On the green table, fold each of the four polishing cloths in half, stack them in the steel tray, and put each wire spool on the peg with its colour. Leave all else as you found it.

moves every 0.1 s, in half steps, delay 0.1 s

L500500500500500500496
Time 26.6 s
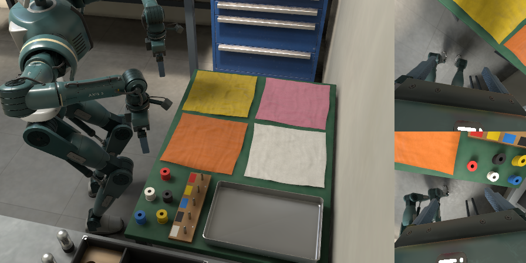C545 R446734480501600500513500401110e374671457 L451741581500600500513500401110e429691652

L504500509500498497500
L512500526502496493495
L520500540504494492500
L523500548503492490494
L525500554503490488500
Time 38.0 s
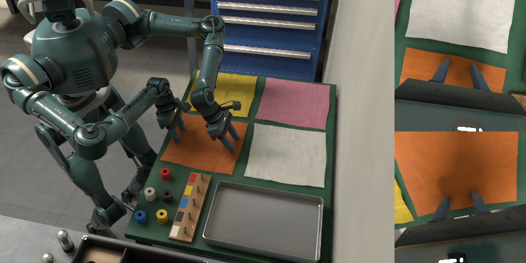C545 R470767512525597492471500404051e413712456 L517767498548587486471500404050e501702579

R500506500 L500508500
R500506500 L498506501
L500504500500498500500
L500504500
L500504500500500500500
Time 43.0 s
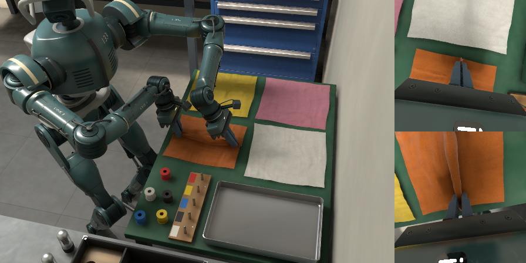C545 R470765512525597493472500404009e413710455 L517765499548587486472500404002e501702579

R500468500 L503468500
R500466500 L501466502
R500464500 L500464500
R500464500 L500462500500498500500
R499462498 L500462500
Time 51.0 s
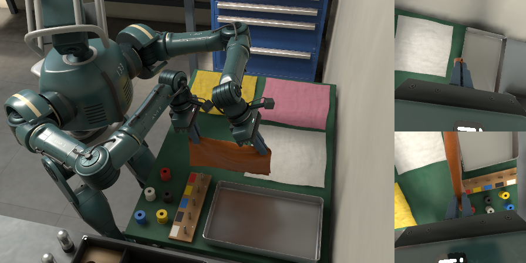C545 R487725465525597493473500404009e430689411 L535726452548587486472500404002e519683534

R530500463491500502500 L531500465494500502500
R533500461493500500500 L534500462492500503500
R535500457491500502500 L535500459490498503500
R535502454490498503500 L537502455490498503500
R536502451490498503500 L537502453490500503500
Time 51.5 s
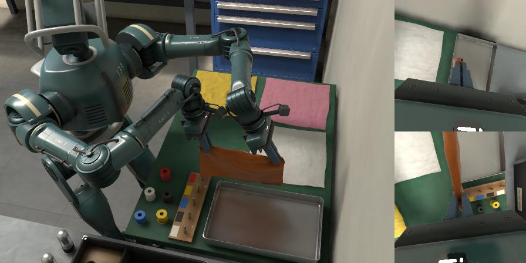C545 R496726455522596486473492404009e431688412 L544726441546586480473492404002e518684528

R535502449490500503500 L536502451488500501500
R532502449488500501500 L533500451488500501500
R531502447488500501500 L530502450488500501500
R526502448488500501500 L528502450487500502500
R524502448487498502500 L525504449487498502500
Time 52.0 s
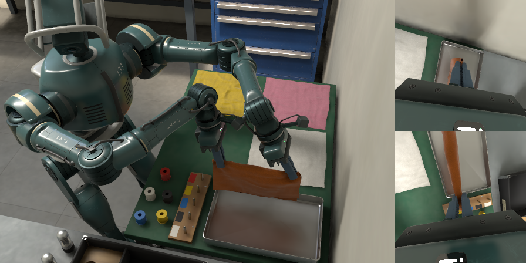C545 R505726440520595476474482405009e432687413 L553726428544585472474482405002e515687518

R518504450488498504500 L519504451487498502500
R514504452488500504500e496490501 L513504453488500504500
R508504454488500501500 L508504454488500504500
R502504456488500501500 L502504456488500501500
R498508457490500503500 L497506460488500501500
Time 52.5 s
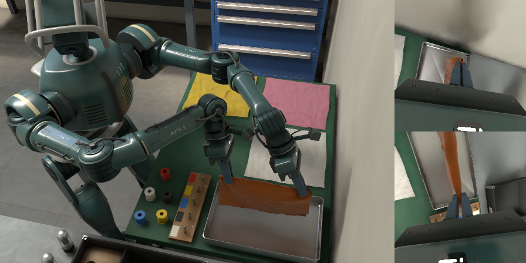C545 R508727427518592466476470408009e432685414 L557728415541583462476470408002e510690507

R494510462490500503500 L495510464490498503500
R492518466490500503500 L494518465491500502500
R492524469491500502500 L492524466491500502500
R492530469494500502500 L493530470491500502500
R494534472494500502500 L493532473493500500500
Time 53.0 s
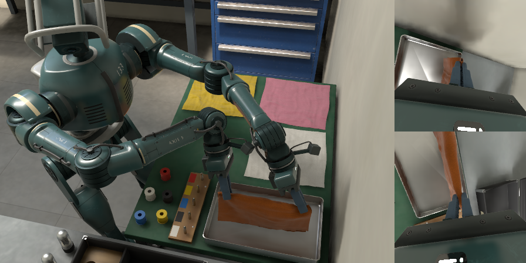C545 R507731418516589458476462411009e430687411 L555731406540580456477462410002e504693499

R495532476494500502500 L494530475494500499500
R494526482494500502500 L496528481496500501500
R497514490 L497516490
L500504497498500501500
R500500500
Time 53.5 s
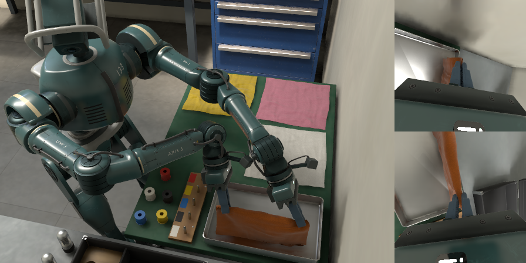C545 R506739412514587454477457413009e429690409 L554739400539578452477458412002e501698495

hold
hold
hold
hold
hold
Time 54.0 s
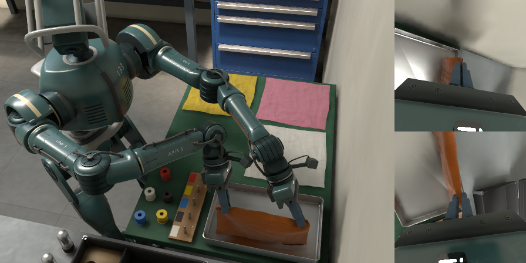C545 R506739412514587454477457413009e429690409 L554739400539578452477458412002e501698495

hold
hold
hold
hold
hold
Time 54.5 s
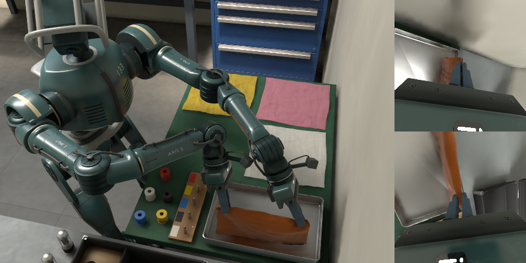C545 R506739412514587454477457412009e429690409 L554739400539578452477458412002e501698495

hold
hold
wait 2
R502504506 L502504506
R502508513 L504508512
R506510518 L506512518
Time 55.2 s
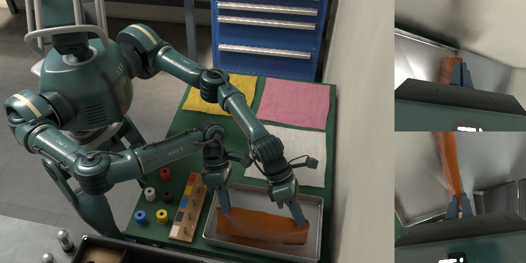C545 R506739412515587454477458412009e429691409 L554739400539578452477458412002e501698496

R505512521 L505512521
R505514521 L507514522
R507516522 L507516522
R508518524 L508518524
R506518525 L508518524
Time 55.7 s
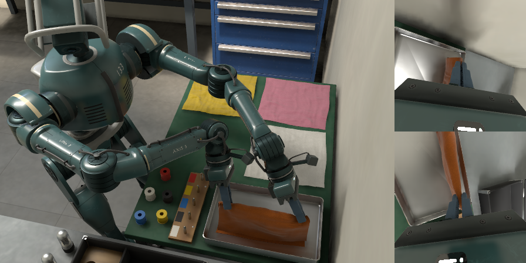C545 R507742417514587454477457413009e432693412 L555742405539578452477458412002e507700503

R506520525e512502516 L508520524
R506522525 L507522527
R507522527 L507522527
R507524527 L506524525
R506524525 L506526525
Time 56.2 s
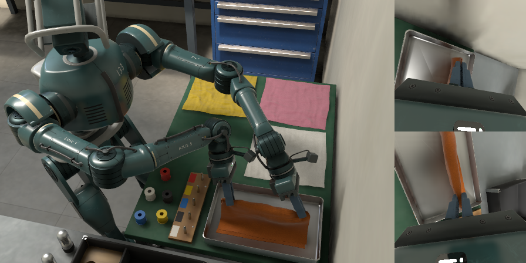C545 R509747424514587454477457413009e435695417 L557748412539578452477458412002e512702511

R505526524502498499500 L508526524
R505526524 L507526522
R505526524500500500500 L505526521
R504526522 L507526522
R504526522 L505526521
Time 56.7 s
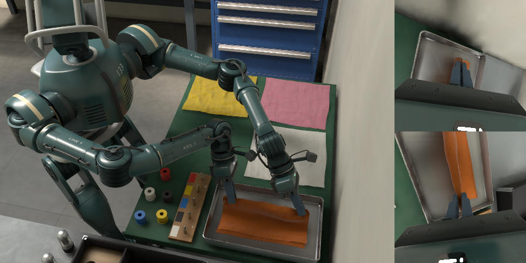C545 R511755431515588454477458412009e438699421 L559755420539578452477458412002e515706518

R504524519 L506524518
R504522519 L505522516
R504520515 L505522516
R504518515 L504520515
R502518513 L502516513
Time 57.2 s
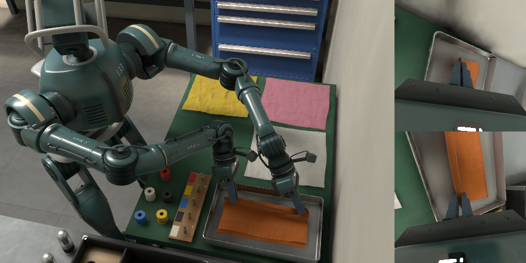C545 R512761436515587454477458412009e440703425 L561761424539579452477458412002e517709522

R503514510 L503514510
R502508506 L502508506
L501502502
hold
hold
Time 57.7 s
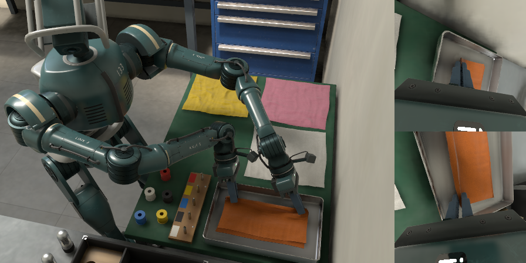C545 R513765439515588454477458412009e441705428 L561765427539579452477458412002e517710524

hold
R500498500500500500510 L500498500500500500511
R500496500500500500516 L500496500500500500521
R500494500 L500496500
L500496500
R500498500
R498496501 L500498500
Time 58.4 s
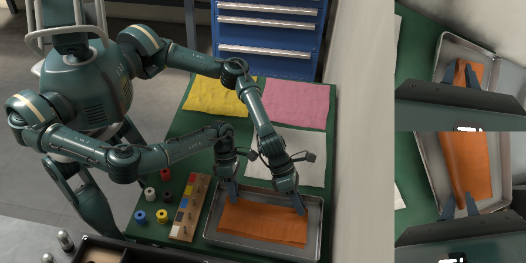C545 R513764439515587454477458412025e441704427 L561764427539579452477458412023e517710525

R498486504 L497488502
R496476508 L496476508500500500503
R497468512 L497468512
R498466514500500500504e502478503 L498464514
R500466517502500499500e505476506 L500464517502500499500
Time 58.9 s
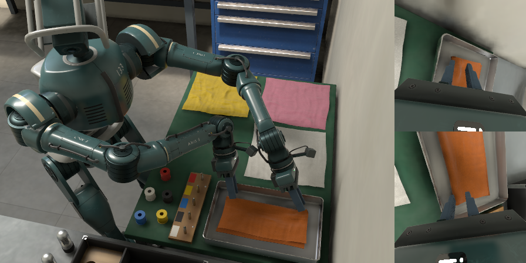C545 R512760440515588454477458412025e441702427 L561760428539579452477458412026e518707527

R503466520506500498505 L504468522506500498507
R508468524514500495500 L508470524515500496500
R513472525521498492505 L512472526522498496505
R519472529524498492500 L519470529525498494500
R524474532524498492505 L523474531525500494505
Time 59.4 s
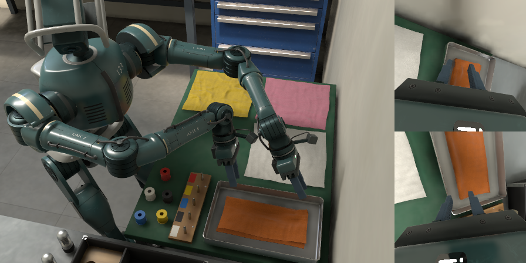C545 R514750446519591463476467409039e441698427 L562750435541582460477467409039e519701529

R528478534523500491500 L527478533524500495500
R531482535523500491504 L531480535524500495504
R531486535520498493500 L531486535521500495500
R531490532518498494500 L531488532519498496500
R530492530517500493500 L530494527516498495500
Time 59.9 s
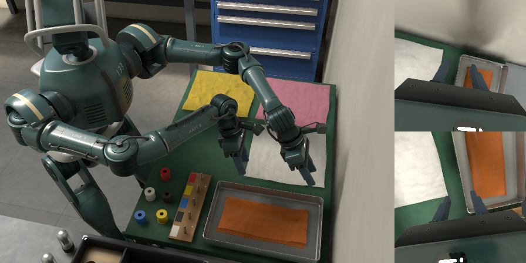C545 R522744455526595483476489404048e442698429 L570744444546586479475489404048e519695526

R525494524514500495500 L524496522514500495500
R515498514508498497500 L515496514508500497500
R505500504502500499503 L505498504503500500503
hold
R500500500500500500500
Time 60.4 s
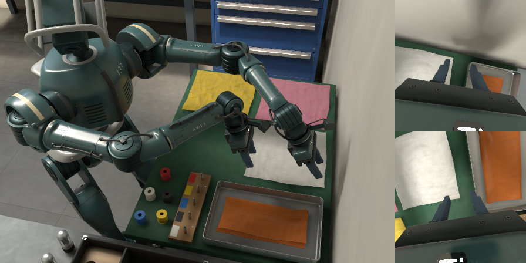C545 R527743460530595492476500403051e444699433 L575743449548587488476500403048e518694524

hold
R500500500
L500500500
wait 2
B499502500
B496507500
B493514500
B490521500
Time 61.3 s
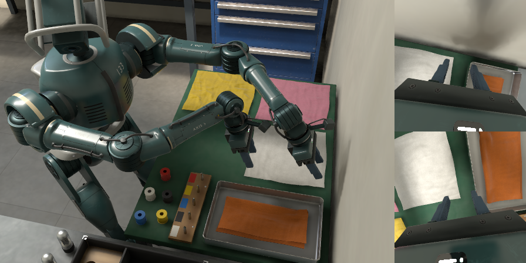C545 R527743461530595493476500403051e444699434 L575743449548587488476500403051e518694525

B487526500
B485530500
B484532500
B485533501
B485532501
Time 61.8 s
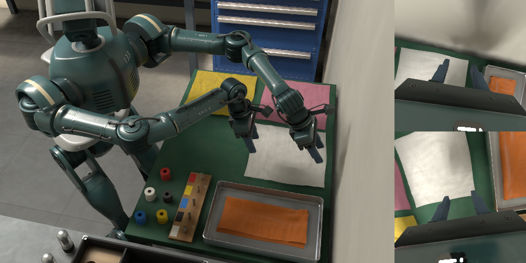C545 R531743475530595492476500403051e448699450 L579743463548587488476500403051e522694541

B486528500
B488524500
B492518500
B495511500
B498504500
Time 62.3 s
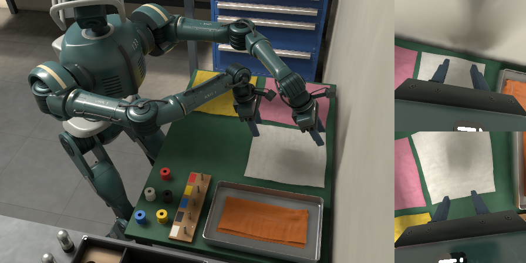C545 R535743493530595492476500403051e452699466 L583743481548587488476500403051e526694557

hold
hold
hold
hold
R500510500 L500510500
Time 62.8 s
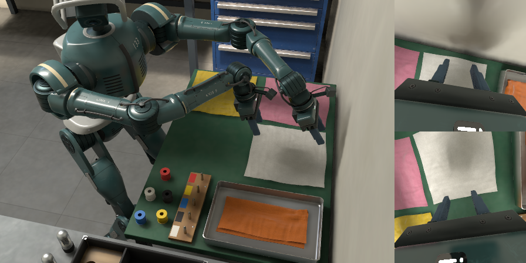C545 R535743494530595492476500403051e452699467 L583743482548587488476500403051e526694558

R502522499 L503522500
R503536500 L504538502
R504544502 L504546502
R506552501 L504554502
R504554499 L506554501
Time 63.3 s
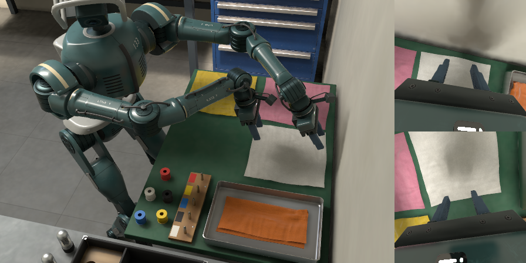C545 R536750494530595492476500403051e452703467 L584751483548587488476500403051e526697558

R503550500500498500500 L505552504500498500500
R504544502 L505546504
R504538502 L504538502
R503530500 L503530500
R502522499 L500524500
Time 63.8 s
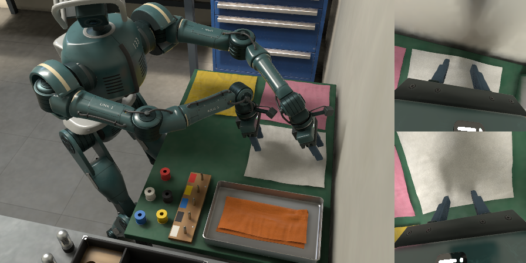C545 R537763495530595492477500403051e452710469 L586764483548587488477500403051e526704556

R500516500 L500518500
R500514500 L500514500
R500512500 L500510500
R500508500 L500508500
R500508500 L500508500500500500497
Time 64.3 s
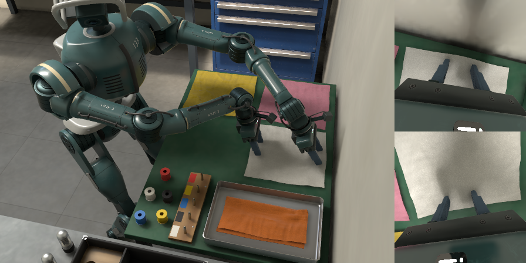C545 R537768494530595492477500403051e452712470 L586768483548587488477500403051e525706555

L500508500500500500509
hold
hold
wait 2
R500508500500500500494 L500508500500500500496
hold
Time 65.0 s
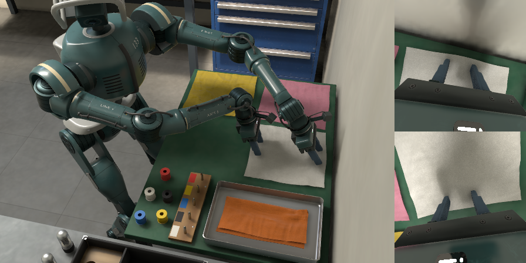C545 R537768494530595493477500403051e452712470 L586768483549586488477500403049e525706555

hold
L501508502500500503500
R499508498501500502496 L501508502500500503495
hold
hold
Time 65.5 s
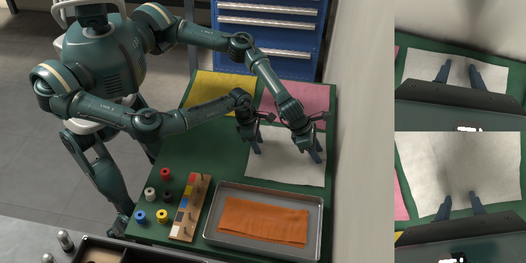C545 R537768495531595493477500403042e452712470 L586768484549586488477500403041e525706556

hold
R500508497498500501495 L500508497501500502496
hold
hold
hold
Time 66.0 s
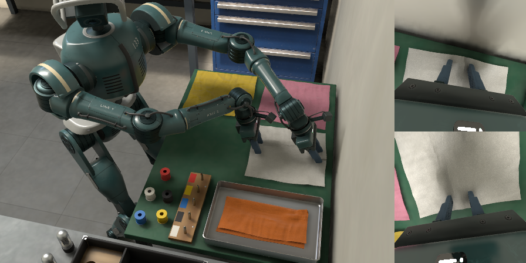C545 R537768495531595493477500403037e452712470 L586768484549586489477501403037e525706555

R499508498501500502496 L499508498498500501496
hold
hold
L500508500
R500508497500502503494 L500508500501500502494
hold
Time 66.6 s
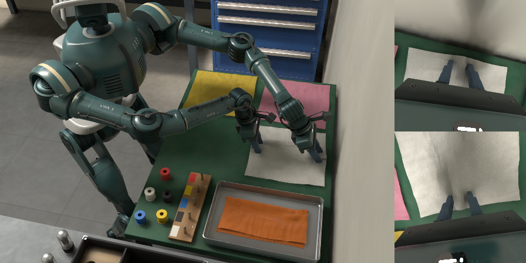C545 R537768495531595493477500403034e452713470 L586768483549586488477500403034e525706555

R499508498500500500500
hold
R500508497501500502495 L500508500498500501494
hold
hold
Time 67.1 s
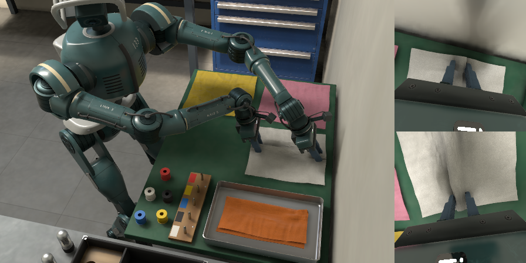C545 R537768494531595493477500403024e452713470 L586768484549586488477500403023e525706555

hold
R499508498498500501494 L500508500501500502496
hold
hold
hold
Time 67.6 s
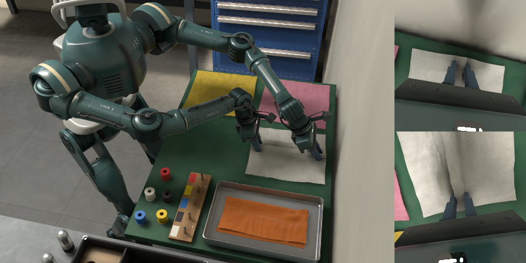C545 R537768494531595493477500403018e452712470 L586768484549586488477500403019e525706555

R500508500501500502495 L500508497500500500493
hold
L500508500
hold
R500508497500500500493 L500508500500500503494
R500508497500500500493 L500508500500500503494
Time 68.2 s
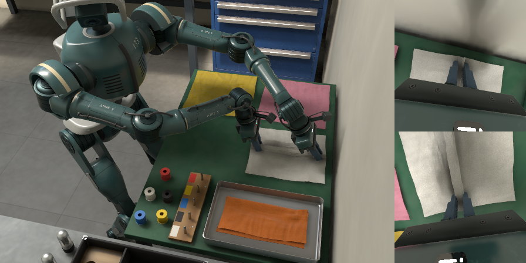C545 R537768495531595493477500403014e452712470 L586768484549586488477500403012e525706555

R500508497500502503495
R500508497500502503495
hold
R499508498500500500500
hold
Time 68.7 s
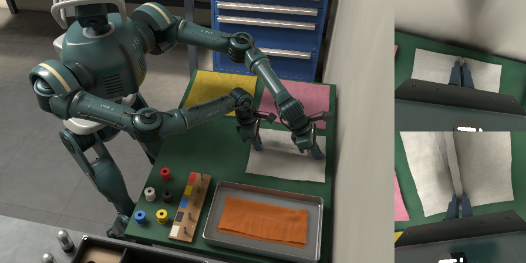C545 R537768495530595493476500403009e452712470 L585768483549586488477500403005e525706555

hold
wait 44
R499498498 L501496502
R499486498e502484496 L501486502
R500474497 L500474500
R499466498 L499466498500500500495
